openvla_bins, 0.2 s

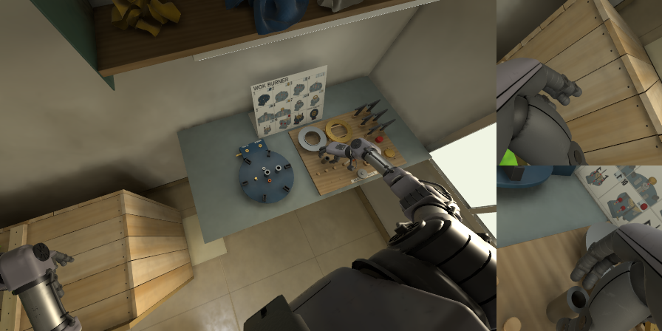R 417 -38 965, -1 36 93, -77 -60 23, 43, tips 15 18 125, 23 75 126, 5 76 125, -11 40 66, -27 38 60. L -577 346 564, 10 83 55, 56 41 -72, 96, tips 15 12 123, 26 -105 124, 5 -106 125, -16 -106 122, -40 -102 103. Base. Camera 943, 0 -36 -93

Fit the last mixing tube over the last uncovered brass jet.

128 129 130 128 128 128 112 128 128 128 128 128 128 128 128 128 128 128 128 128 128 128 128 128 128 128 128 128 255 128 128 128 128 128 128 128 128 128 128 128 128 128 128 128 128 128 128
